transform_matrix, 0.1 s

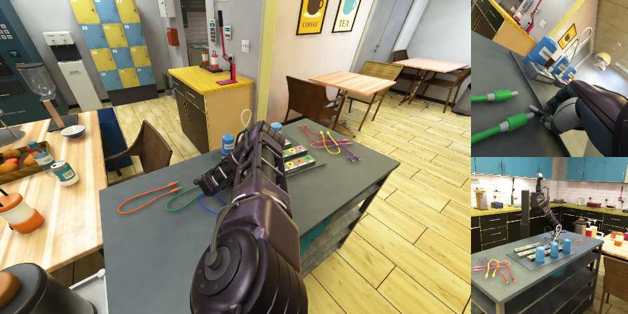R 216 -661 17, -9 -37 -92, -23 -89 38, 1, tips 13 30 104, 13 50 105, 5 37 59, -8 34 52, -18 33 47. Base. Head -78 37. Camera 67 -89 597, 16 -78 -60, -98 -20 0
matrix: 0.969 -0.233 -0.086 0.216 -0.248 -0.894 -0.373 -0.661 0.010 0.383 -0.924 0.017; gripper: 0.001; thumb: 0.013 0.030 0.104; index: 0.013 0.050 0.105; middle: 0.005 0.037 0.059; ring: -0.008 0.034 0.052; little: -0.018 0.033 0.047
base: 0.000 0.000 0.000
head: -1.365 0.647

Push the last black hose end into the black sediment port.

matrix: 0.969 -0.233 -0.087 0.217 -0.248 -0.894 -0.373 -0.661 0.009 0.383 -0.924 0.023; gripper: 0.000; thumb: 0.015 0.047 0.097; index: 0.016 0.034 0.098; middle: 0.005 0.037 0.056; ring: -0.008 0.034 0.050; little: -0.017 0.033 0.046
